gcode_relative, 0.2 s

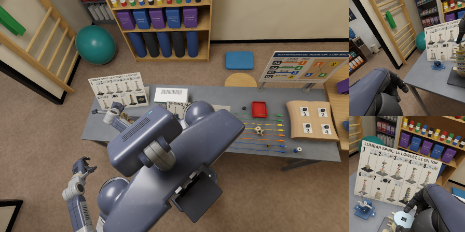R 627 42 287, 29 24 -93, 64 -77 0, 16, tips 16 24 125, 15 67 125, 7 44 68, -10 41 60, -21 40 55. L 423 332 344, 17 -26 -95, -98 0 -17, 30, tips 15 -16 124, 15 -78 125, 7 -43 74, -10 -40 66, -21 -39 59. Base. Camera -108 -11 1305, 37 -18 -91, -68 -72 -14

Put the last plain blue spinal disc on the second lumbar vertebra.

T1 G91 G1 X0.0 Y-0.8 Z-2.4 A0.0 B0.0 C0.0 S0.8
T2 G91 G1 X0.0 Y0.0 Z0.0 A0.0 B0.0 C0.0 S30.3
